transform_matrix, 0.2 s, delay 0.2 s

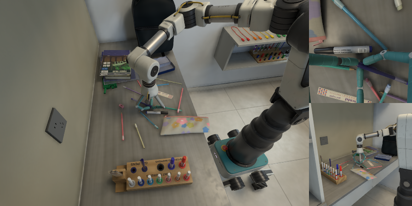R 546 -247 -7, 0 0 -100, 67 -75 0, 12, tips 0 -11 167, 11 6 167, -11 6 168. Base. Camera 622 250 697, -12 -60 -79, -97 23 -3
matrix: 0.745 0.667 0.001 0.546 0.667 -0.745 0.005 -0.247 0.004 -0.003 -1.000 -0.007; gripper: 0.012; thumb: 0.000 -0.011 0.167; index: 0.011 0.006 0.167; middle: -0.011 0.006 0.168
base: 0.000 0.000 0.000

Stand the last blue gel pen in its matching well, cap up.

matrix: 0.736 0.642 0.215 0.557 0.618 -0.767 0.171 -0.220 0.275 0.007 -0.961 0.101; gripper: 0.007; thumb: 0.000 -0.010 0.166; index: 0.009 0.006 0.166; middle: -0.008 0.005 0.167
